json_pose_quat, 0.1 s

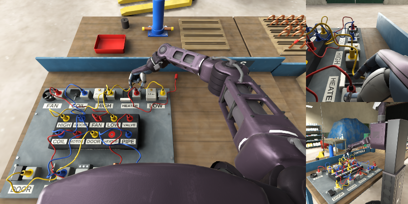R 470 77 80, -60 24 -77, 36 93 1, 16, tips 13 19 104, 13 60 105, 6 36 61, -8 34 53, -18 33 49. Base. Head 0 62. Camera 116 -1 611, 47 0 -88, 0 -100 0
{"arm": {"position": [0.470, 0.077, 0.080], "rotation": [0.335, -0.170, -0.925, -0.066], "gripper": 0.016, "thumb": [0.013, 0.019, 0.104], "index": [0.013, 0.060, 0.105], "middle": [0.006, 0.036, 0.061], "ring": [-0.008, 0.034, 0.053], "little": [-0.018, 0.033, 0.049]}, "base": [0.000, 0.000, 0.000], "head": [-0.001, 1.083]}

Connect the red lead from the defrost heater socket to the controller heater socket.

{"arm": {"position": [0.471, 0.077, 0.082], "thumb": [0.012, 0.019, 0.104], "index": [0.013, 0.059, 0.105], "middle": [0.006, 0.036, 0.062], "ring": [-0.008, 0.034, 0.055], "little": [-0.018, 0.033, 0.050]}, "head": [0.002, 1.082]}
